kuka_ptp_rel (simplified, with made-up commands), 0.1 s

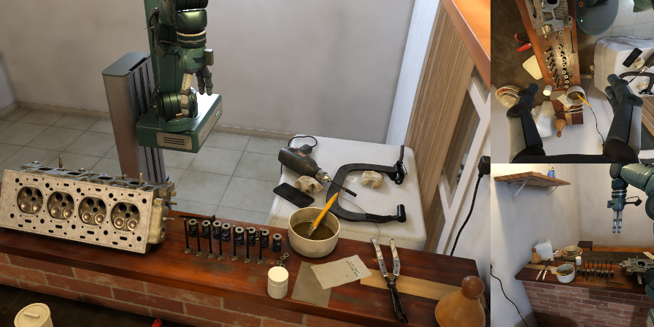R joints 69 -14 5 63 0 112 -141, 253 -338 359, 0 0 -100, 7 100 0, 97, tips 0 -56 123, 10 55 124, -10 55 124. Torso joints 919. Camera 570 -1162 772, -20 81 -55, 97 24 0

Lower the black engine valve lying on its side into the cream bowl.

PTP_REL {A1 -0.77, A2 1.41, A3 -1.76, A4 5.39, A5 0.02, A6 -3.61, A7 7.58}
GRIP(81.0)
SET_thumb({thumb_x 0.0, thumb_y 3.1, thumb_z -0.8})
SET_index({index_x 0.0, index_y -4.3, index_z -0.8})
SET_middle({middle_x 0.0, middle_y -4.3, middle_z -0.8})
